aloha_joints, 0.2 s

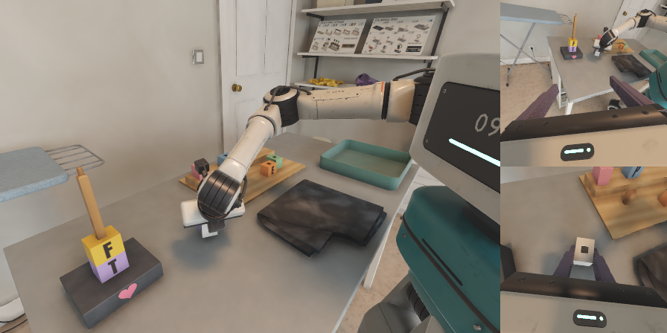R joints 82 26 -105 91 -125 102 138, 522 -259 829, 23 -60 -77, -93 -36 0, 40. L joints 7 61 22 102 -62 91 -30, 420 324 1051, 29 -82 -50, -80 -49 33, 128. Torso joints 343. Base. Camera 404 257 1254, 1 -90 -44, -100 -2 2
[0.126, 1.068, 0.391, 1.775, -1.078, 1.592, -0.525, 1.00, 1.435, 0.451, -1.831, 1.589, -2.176, 1.778, 2.406, 0.31, 0.343, 0.000, 0.000, 0.000]

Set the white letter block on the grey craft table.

[0.126, 1.068, 0.390, 1.775, -1.078, 1.592, -0.526, 1.00, 1.420, 0.447, -1.838, 1.575, -2.189, 1.763, 2.409, 0.52, 0.343, 0.000, 0.000, 0.000]
